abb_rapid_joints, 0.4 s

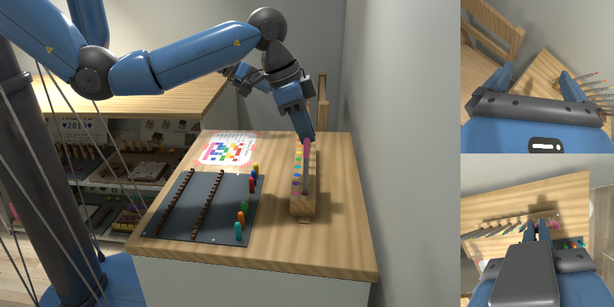R joints -19 32 73 -6 -86 18, 666 -44 967, 34 0 -94, 0 -100 0, 11. L joints 11 -10 109 -2 -42 -157, 551 309 950, 82 18 -54, 38 -88 29, 94. Torso joints 757. Base. Camera 676 -674 1273, -24 85 -48, 97 22 -9
T_ROB_R: MoveAbsJ [-18.5,31.5,73.3,-6.2,-85.7,18.0], vmax, fine, tool0;
T_ROB_R: g_MoveTo 11.2;
T_ROB_L: MoveAbsJ [10.6,-10.1,109.3,-2.1,-42.0,-157.4], vmax, fine, tool0;
T_ROB_L: g_MoveTo 94.0;
Set_torso [757.0];
Set_base [0.0,0.0,0.0];

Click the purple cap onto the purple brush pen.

T_ROB_R: MoveAbsJ [-18.4,31.8,69.3,-6.1,-82.2,18.2], vmax, fine, tool0;
T_ROB_R: g_MoveTo 0.2;
T_ROB_L: MoveAbsJ [10.5,-9.5,108.6,-2.3,-42.1,-157.2], vmax, fine, tool0;
Set_base [0.1,0.0,0.0];
